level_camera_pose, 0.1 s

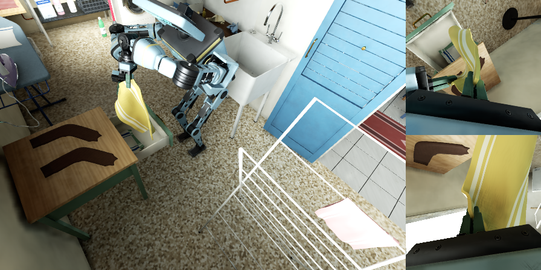R -380 794 828, -4 31 -95, 98 18 2, 3. L -305 704 794, -11 94 -33, -7 -34 -94, 3. Base. Camera 1806, 8 81 59, 100 -10 0
R405699457496531405598518502003 L424676449489594467493466406003 B500500500

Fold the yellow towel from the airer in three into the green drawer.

R406697460499541409597521508000 L425676449484594471483468407000
